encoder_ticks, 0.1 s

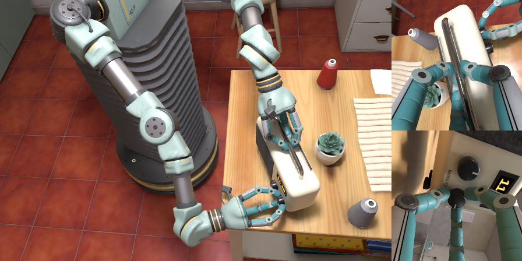R joints 65 17 123 34 131 117 29, 686 -374 75, 77 64 1, 13 -18 98, 23, tips 0 -19 147, 17 10 147, -17 10 147. L joints 86 -17 -87 44 -130 56 -81, 672 -262 193, 53 -47 -71, -69 -73 -3, 0, tips 0 11 145, 4 -5 145, -4 1 144. Torso joints 390. Camera 723 -705 965, -32 43 -84, 90 42 -12
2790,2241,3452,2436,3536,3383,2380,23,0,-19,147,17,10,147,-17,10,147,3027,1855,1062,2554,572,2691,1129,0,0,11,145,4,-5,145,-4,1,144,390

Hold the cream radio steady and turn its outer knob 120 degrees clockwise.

2790,2242,3456,2434,3534,3381,2397,7,0,-13,144,9,5,142,-8,5,142,3030,1859,1062,2563,570,2694,1134,22,0,-10,133,-21,12,124,21,12,124,390
